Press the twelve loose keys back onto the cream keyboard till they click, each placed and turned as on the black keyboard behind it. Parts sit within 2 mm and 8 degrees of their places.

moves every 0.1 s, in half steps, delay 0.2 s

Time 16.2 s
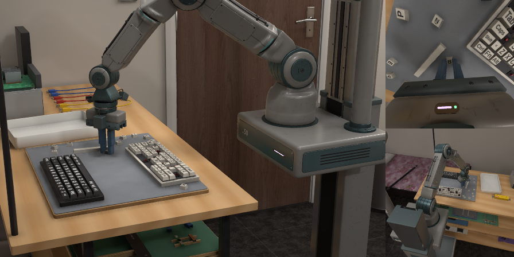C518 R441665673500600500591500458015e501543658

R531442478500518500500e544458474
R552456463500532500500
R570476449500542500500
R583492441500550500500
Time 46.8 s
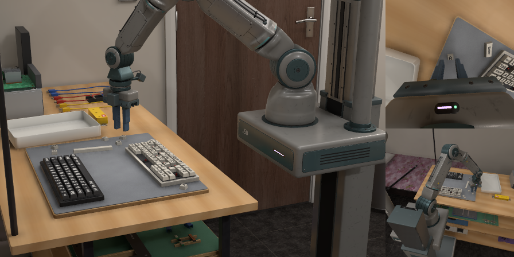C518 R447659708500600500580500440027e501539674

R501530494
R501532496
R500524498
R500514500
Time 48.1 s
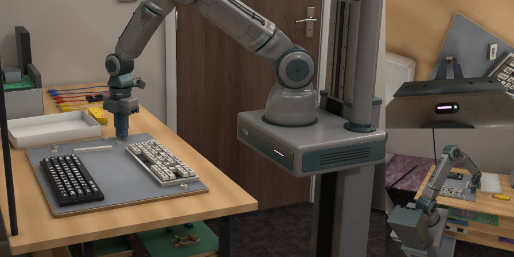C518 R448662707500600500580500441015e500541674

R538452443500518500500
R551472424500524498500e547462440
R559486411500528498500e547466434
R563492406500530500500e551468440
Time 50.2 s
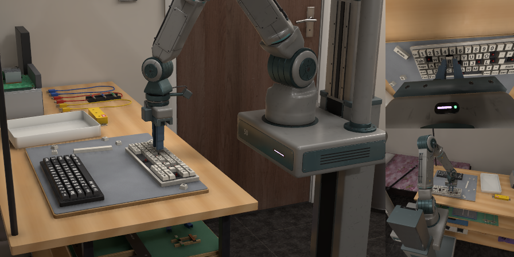C518 R479659663500600500541500409015e524525647

R500506500500500500510
R500502500500500500507
hold
hold
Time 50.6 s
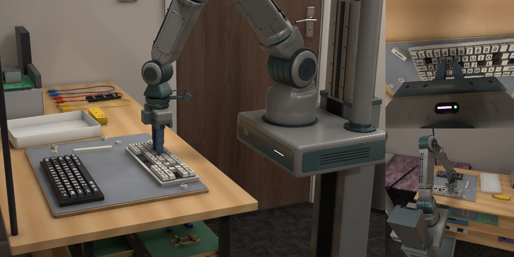C518 R479660663500600500541501409022e523526647

hold
R504494501e507498495
R508486503e513494496
hold
hold
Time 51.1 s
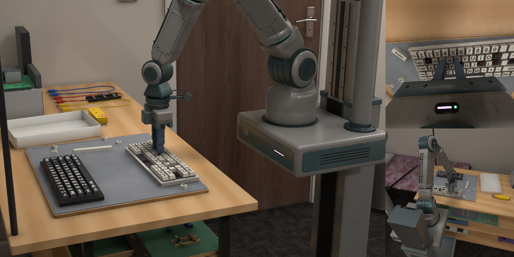C518 R480659663500600500541500409022e525525646

hold
hold
R500498500500500500478
hold
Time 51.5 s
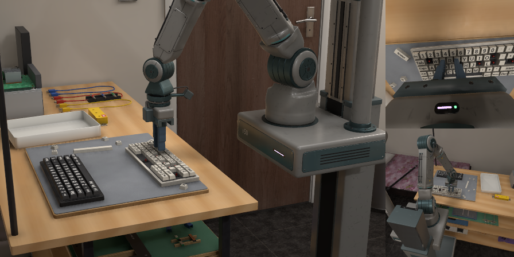C518 R480658663500600500541500409022e525525646

R500500500
hold
R500502500
R500510500
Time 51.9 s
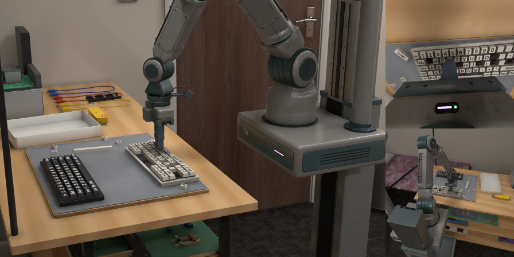C518 R480658663500600500541500409000e525525646

R500518500
R502524500
R502528500
R500528500
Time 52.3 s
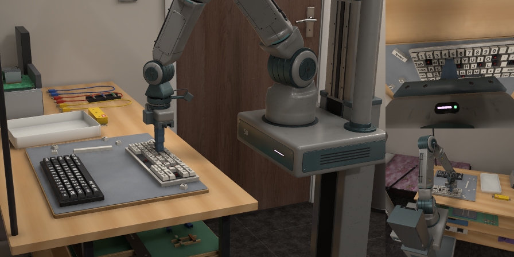C518 R480660663499600500541500409000e523526646

hold
R502528500500500498500
hold
R500524500
R500500500
R499476504500498498527
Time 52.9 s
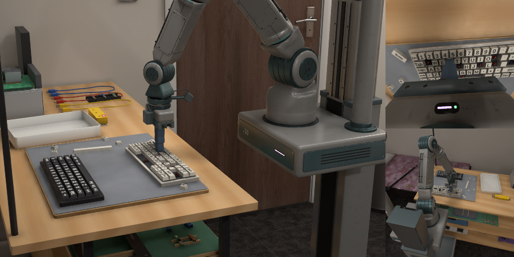C518 R480660663500600500541500409000e523526647

R495466522500488500500
R488472543500476502500
R478486572500460500500
R471496595500444498500
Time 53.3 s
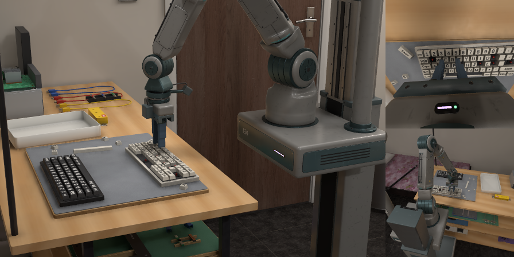C518 R479655667500600500550500413027e525523650

R470506605500440500500e461510567
R472514599502444500500e461516565
R478518576502456500500e466518554
R485520550500470500500
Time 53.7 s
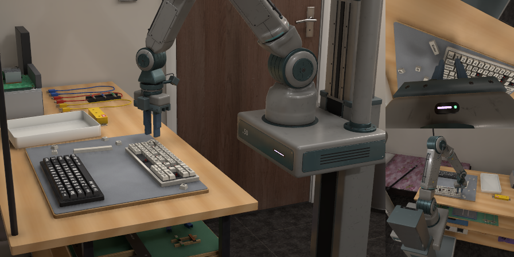C518 R472656688500600500581500441027e517525665

R493514523500486500500
hold
hold
hold
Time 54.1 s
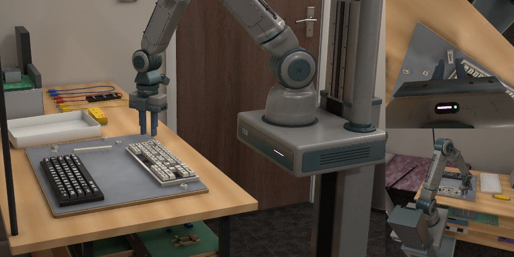C518 R470659695500600500588500453027e513527670

hold
R500516498
R502530498
R502532498500498500500
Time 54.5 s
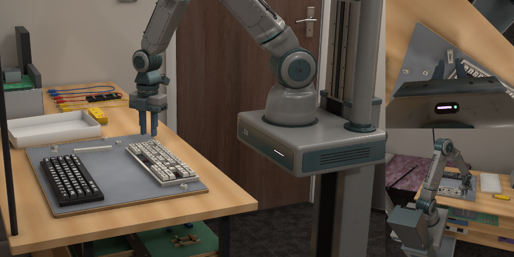C518 R470660694500600500588500452027e512528670

R502524498
R500514498
R498506500500500500473
R500502500
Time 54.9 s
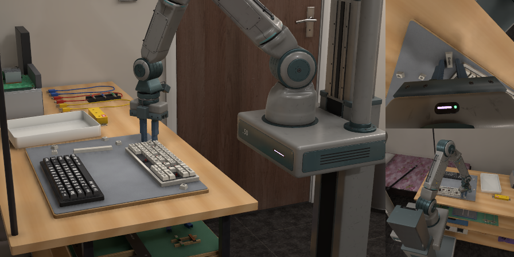C518 R470665694500600500588500453027e509531671

hold
hold
R500498500
R500488500
R500476500
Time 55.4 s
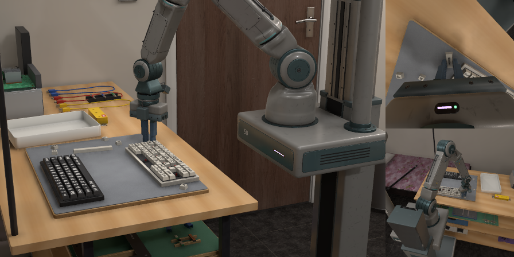C518 R470665694500600500588500453016e509531671

R500466500
R502458498
R507460481500494500500
R512466457500484500500
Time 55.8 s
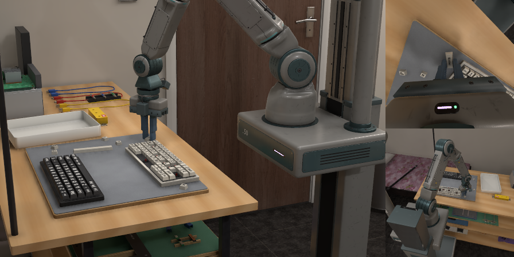C518 R470658694500600500588500453016e514527670

R520472426500474500500
R528478401500466500500
R532484385500460500500e545478450
R535490378500456500500
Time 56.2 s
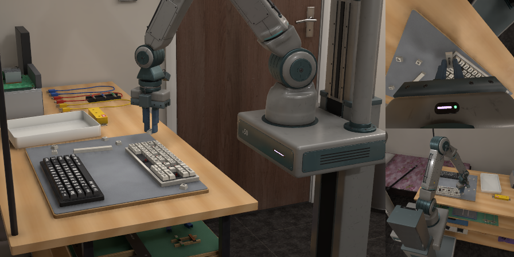C518 R475652679500600500595500470016e523521664

R537496374500454500500
R537498374500454500500
R537504374500456500500
R537510374498456498500
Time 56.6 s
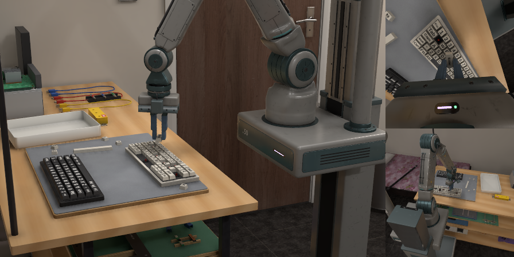C518 R483651656500600500600500499016e532518654

R534514384498458498500
R530518397500464500500e511514451
R522522424500474500500e504516456
R515522450498482500500
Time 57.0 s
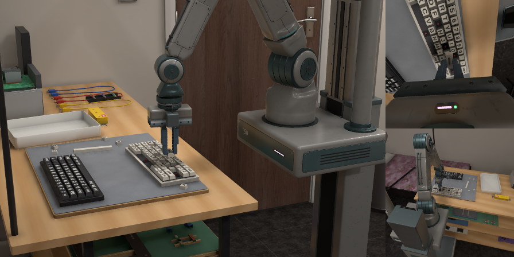C518 R491653630500600501595499531016e536520644

R505512476
R501504494
hold
R500500502
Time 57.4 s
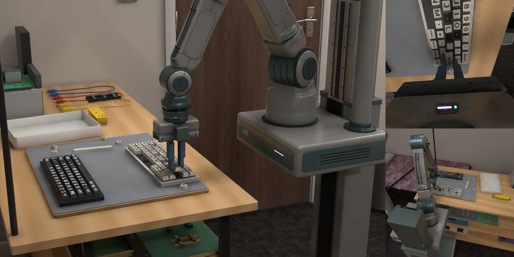C518 R494656621500600500591500542016e535522640

hold
hold
R504504503
R505510505
R503514505
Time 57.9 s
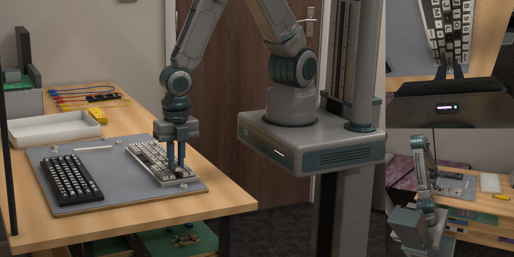C518 R494657621500600500591500541016e535522640

R500514502
R500510500
R500506498500498500510
R500502500500498500507
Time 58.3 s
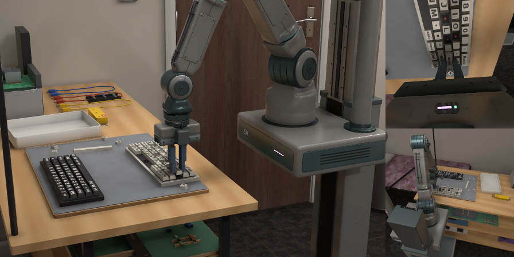C518 R495660622500600500591500542016e533523639

hold
hold
hold
R499492504
R497486506
